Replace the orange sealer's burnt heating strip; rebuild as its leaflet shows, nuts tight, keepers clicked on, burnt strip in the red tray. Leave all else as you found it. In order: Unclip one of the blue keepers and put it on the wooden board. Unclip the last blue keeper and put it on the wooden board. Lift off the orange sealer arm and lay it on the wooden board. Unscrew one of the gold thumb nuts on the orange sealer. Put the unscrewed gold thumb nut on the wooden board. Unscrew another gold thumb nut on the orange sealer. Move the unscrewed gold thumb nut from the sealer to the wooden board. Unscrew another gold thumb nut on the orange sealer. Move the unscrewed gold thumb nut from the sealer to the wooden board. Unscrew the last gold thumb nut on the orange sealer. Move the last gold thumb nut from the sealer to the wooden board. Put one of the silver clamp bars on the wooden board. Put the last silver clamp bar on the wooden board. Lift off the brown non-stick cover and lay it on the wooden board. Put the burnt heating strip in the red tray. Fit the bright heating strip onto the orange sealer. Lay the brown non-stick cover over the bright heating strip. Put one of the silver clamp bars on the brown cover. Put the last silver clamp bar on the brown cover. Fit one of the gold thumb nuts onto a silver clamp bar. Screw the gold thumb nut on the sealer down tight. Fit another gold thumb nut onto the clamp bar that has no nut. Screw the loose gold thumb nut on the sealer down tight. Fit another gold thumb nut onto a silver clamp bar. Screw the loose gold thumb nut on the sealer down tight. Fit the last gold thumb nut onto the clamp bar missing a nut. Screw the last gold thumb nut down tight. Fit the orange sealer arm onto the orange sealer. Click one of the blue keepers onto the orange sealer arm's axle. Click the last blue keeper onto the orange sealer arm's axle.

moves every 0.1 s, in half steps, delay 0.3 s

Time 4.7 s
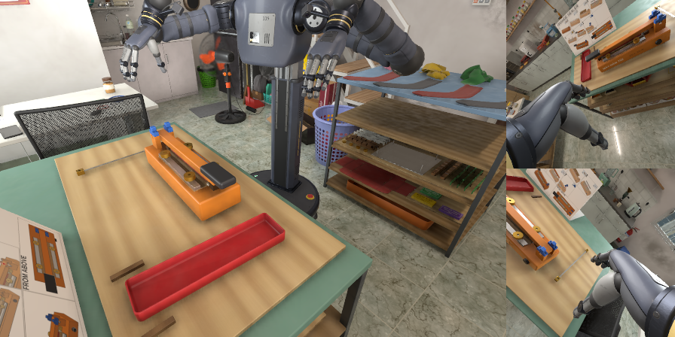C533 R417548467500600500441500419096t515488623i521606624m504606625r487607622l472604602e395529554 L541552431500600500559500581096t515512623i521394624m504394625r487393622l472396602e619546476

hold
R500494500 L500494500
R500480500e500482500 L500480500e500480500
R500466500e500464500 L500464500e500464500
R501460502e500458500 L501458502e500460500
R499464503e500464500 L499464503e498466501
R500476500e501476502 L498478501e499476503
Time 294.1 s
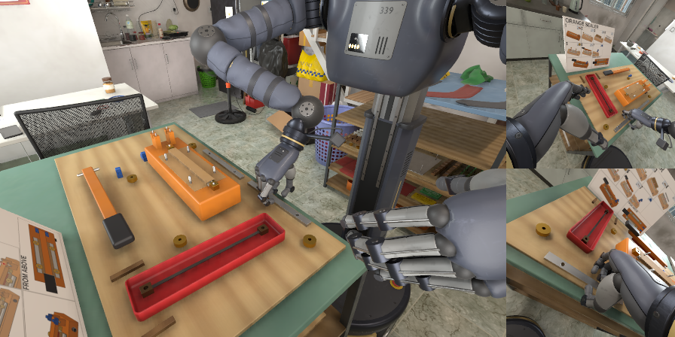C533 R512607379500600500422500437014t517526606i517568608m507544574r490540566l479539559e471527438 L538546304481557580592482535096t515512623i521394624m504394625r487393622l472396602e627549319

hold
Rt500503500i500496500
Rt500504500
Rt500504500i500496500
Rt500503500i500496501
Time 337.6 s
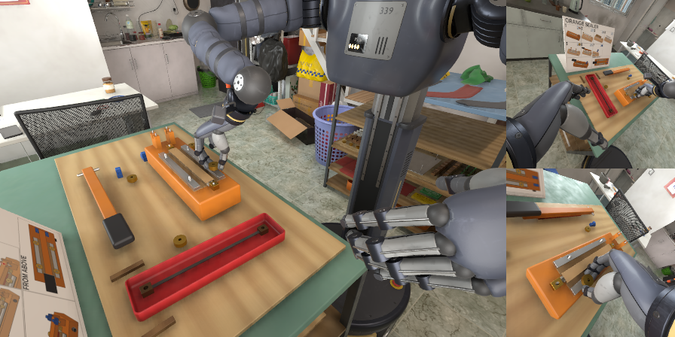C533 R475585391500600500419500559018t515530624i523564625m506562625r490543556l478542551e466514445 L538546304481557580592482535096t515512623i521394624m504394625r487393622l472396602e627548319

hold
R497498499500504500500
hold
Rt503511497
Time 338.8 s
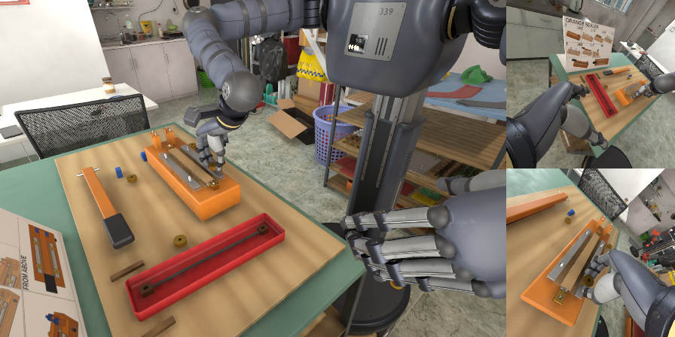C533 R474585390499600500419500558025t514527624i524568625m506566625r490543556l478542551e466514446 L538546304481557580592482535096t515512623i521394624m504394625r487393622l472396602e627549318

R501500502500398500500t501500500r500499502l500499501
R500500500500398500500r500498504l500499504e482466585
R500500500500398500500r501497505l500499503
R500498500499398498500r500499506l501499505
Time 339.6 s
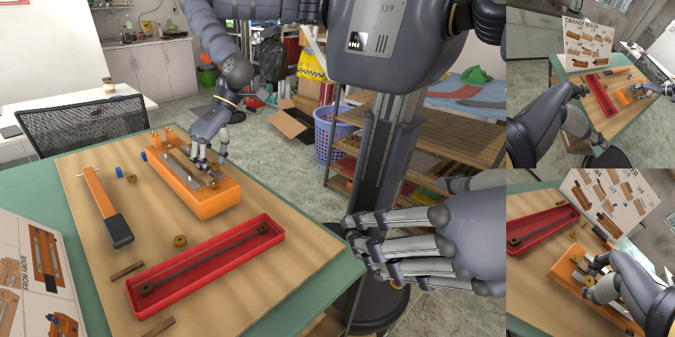C533 R475585391499600501444500417028t515526624i524569626m506568625r490541563l478540557e460500477 L538546304481557580592482535096t515512623i521394624m504394625r487393622l472396602e627548319

R499500498499474498500r500500501
R498500501500480500500
R498500501500482500500
R500500500500480500500e508464473
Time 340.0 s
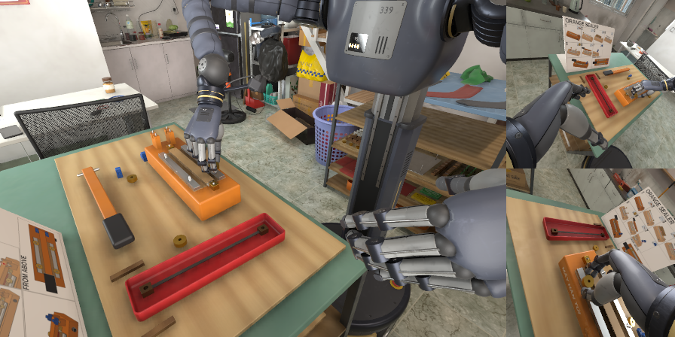C533 R474585391500600500484500401028t515525624i524569626m506568625r490540566l478539559e461493480 L538546304481557580592482535096t515512623i521394624m504394625r487393622l472396602e627548319

R500500500500480500500
R500498500502480499500e510466472
R500500500502480499500e507478480
R497500499500480500500e502494492
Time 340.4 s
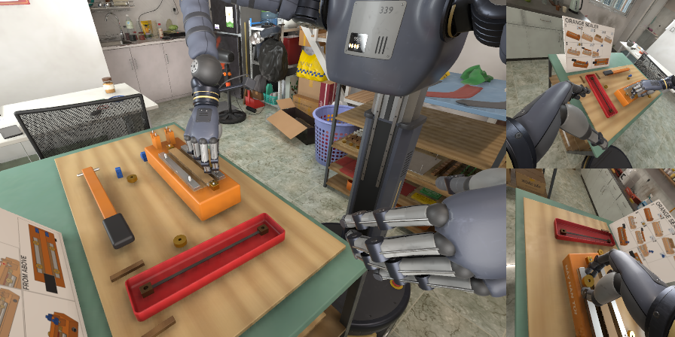C533 R474585391499600500500500400028t515525624i524569626m506568625r490540566l478539560e463485475 L538546304481557580592482535096t515512623i521394624m504394625r487393622l472396602e627548319

R497500499498478501500e492528518
R502500499500472500500
R501500502500466500500
R499500503499464498500e489580542
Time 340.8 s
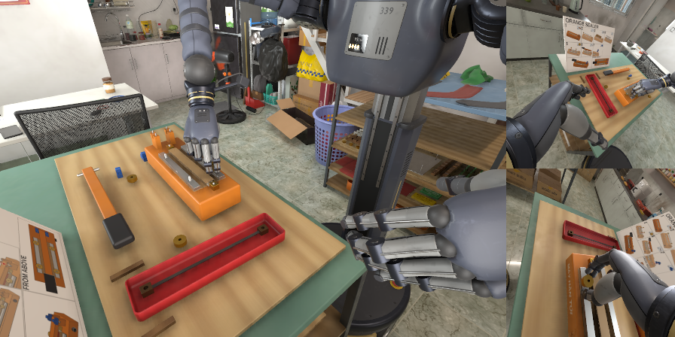C533 R474585390499600500516500401028t515525624i524569626m506568625r490540566l478539560e463485474 L538546304481557580592482535096t515512623i521394624m504394625r487393622l472396602e627548319

R500500500500464500500e494568526
R500500500500464500500e497556511
R500500500500450500500e498564501 Le499498498
R500500500500426500500e500572475
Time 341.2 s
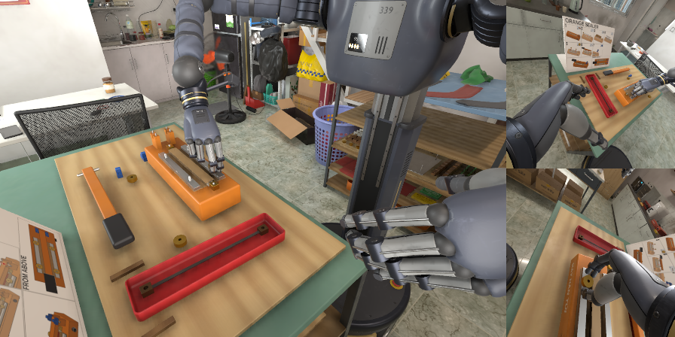C533 R474585391500600500541500409028t515525624i524569626m506568625r490540566l478539560e460501482 L538546304481557580592482535096t515512623i521394624m504394625r487393622l472396602e627548318

R500502500500406500500
R500500500500398500500
R502500499500396500500e507510408
R502500499501396502500
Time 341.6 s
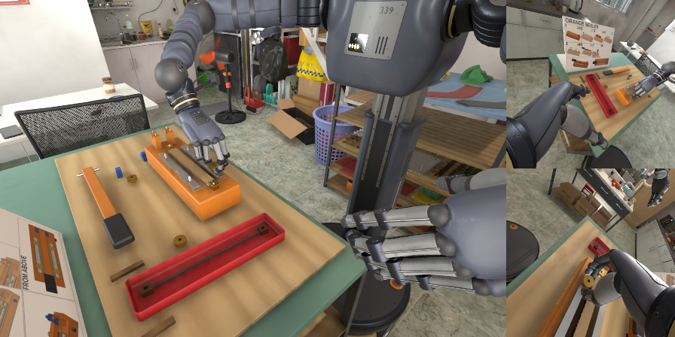C533 R474585391500600500582500442028t515525624i524569626m506568625r490540566l478539560e460515477 L538546304481557580592482535096t515512623i521394624m504394625r487393622l472396602e627548319

R499500498501410502500
R500500500503436501500e514496438
R500500500503462501500
R498500501501484502500
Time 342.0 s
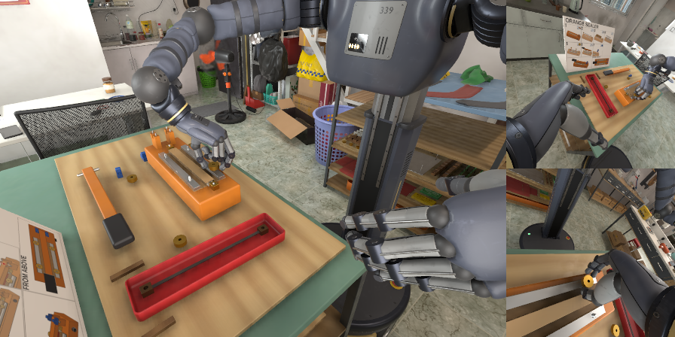C533 R474585390500600499599500513028t515525624i524569626m506568625r490540566l478539560e462517458 L538546304481557580592482535096t515512623i521394624m504394625r487393622l472396602e627548318

hold
hold
hold
Rt500505500i500494500m500495500
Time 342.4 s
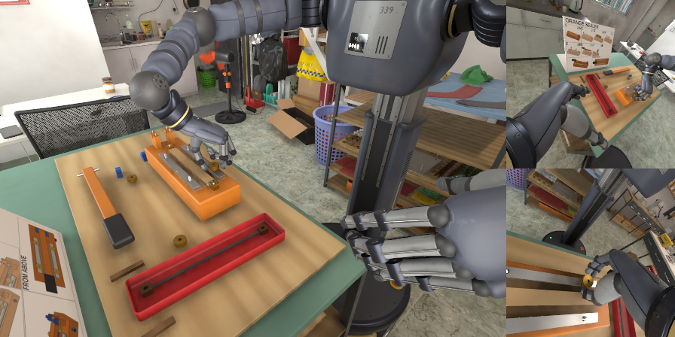C533 R474585391500600500595500530028t515525624i524569626m506568625r490540566l478539560e463516453 L538546304481557580592482535096t515512623i521394624m504394625r487393622l472396602e627548319

hold
R500500500500504500500i500494500m500495500
R500500500500508500500t500499500i500494500m500494500
R500500500500520500500t500504499i500497499m500498499
R500502500500536500500t501510498i499496498m500496498r500500498l501500498
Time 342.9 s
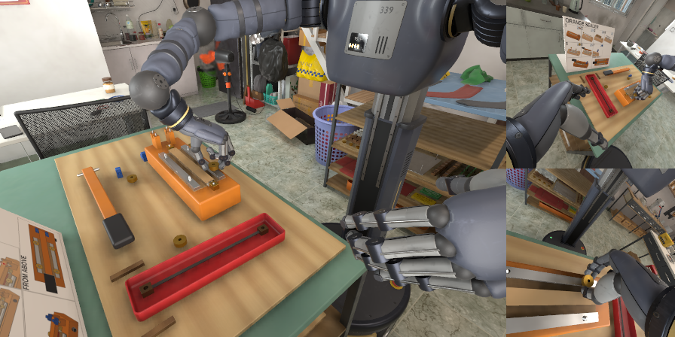C533 R474585391500600500596500529021t515527625i524564626m506564626r490540566l478539560e463516453 L538546304481557580592482535096t515512623i521394624m504394625r487393622l472396602e627548319

R497502499500564500500t502515496i499495498m499495497r500500497e487500557
R500500500498590501500r500500497l501500497
R500500500498602501500i499493498m499493497r500500497e487486593
R500500500500604500500t501511498i499494499m500494498r500500497l501500498
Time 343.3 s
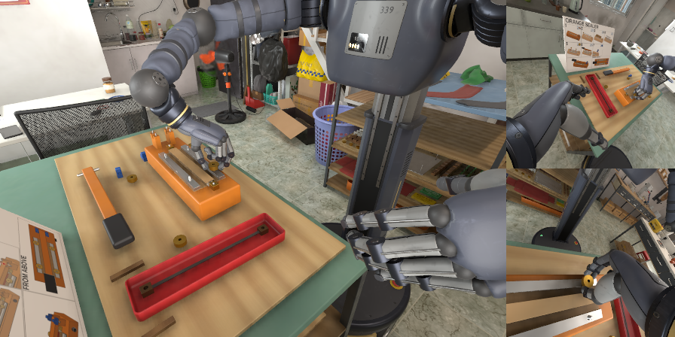C533 R474585391500600500600500499019t515528624i524562625m507563625r490540564l479539558e462517461 L538546304481557580592482535096t515512623i521394624m504394625r487393622l472396602e627548318

R500500500500600500500t501512497i499494498m500493498r500500497l500500498
R500500500498594501500t502513497r500500497l500500498e500466564
R498500501498580501500l500500498e499452537
R498500501497564499500m500493497r500501497l500501498
